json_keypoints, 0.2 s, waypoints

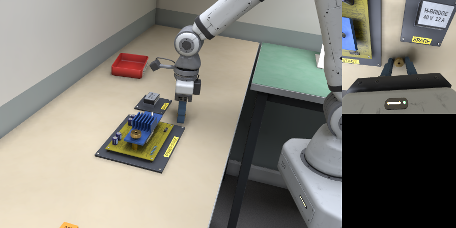R 478 -128 12, -1 0 -100, -13 -99 0, 34. Base. Camera 620 831 540, -10 -87 -48, -99 6 9
{"arm": {"points": [478.8, -128.0, 132.2, 480.9, -101.0, 12.3, 474.1, -154.3, 12.2]}, "base": [0.0, 0.0, 0.000]}

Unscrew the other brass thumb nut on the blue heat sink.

{"arm": {"points": [478.9, -128.1, 140.0, 483.4, -98.4, 20.1, 471.8, -156.9, 20.0]}, "base": [0.1, 0.0, 0.000]}
